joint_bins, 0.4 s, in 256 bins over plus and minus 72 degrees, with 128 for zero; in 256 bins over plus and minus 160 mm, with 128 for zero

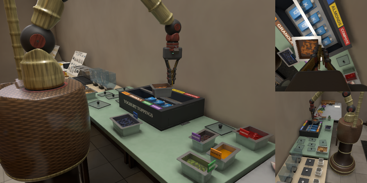R joints 12 27 28 80 -1 46 -74, 647 -129 210, -2 -1 -100, 89 -46 -2, 3. Torso joints 324. Base. Camera -120 -944 491, 53 80 -29, 83 -56 -3

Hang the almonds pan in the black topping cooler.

118 143 121 110 128 138 107 0 128 128 128 128
